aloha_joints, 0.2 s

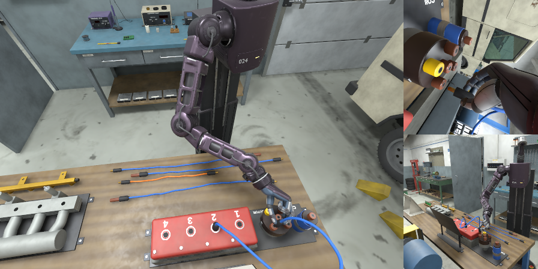R joints 22 30 -42 89 -13 -28 -20, 600 -153 187, 80 -42 -43, 47 88 0, 12, tips 12 25 105, 20 49 105, 5 50 104, -9 36 47, -18 35 43. Torso joints 897. Base. Camera 638 -438 803, -58 26 -77, 42 91 -1
[0.389, 0.522, -0.728, 1.553, -0.219, -0.496, -0.355, 0.15, 0.012, 0.025, 0.105, 0.020, 0.049, 0.105, 0.005, 0.050, 0.104, -0.009, 0.036, 0.047, -0.018, 0.035, 0.043, 0.897, 0.000, 0.000, 0.000]

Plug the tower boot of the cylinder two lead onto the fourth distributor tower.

[0.388, 0.522, -0.727, 1.552, -0.220, -0.494, -0.355, 0.00, 0.013, 0.039, 0.100, 0.019, 0.044, 0.103, 0.005, 0.043, 0.100, -0.009, 0.036, 0.047, -0.018, 0.035, 0.043, 0.897, 0.000, 0.000, 0.000]
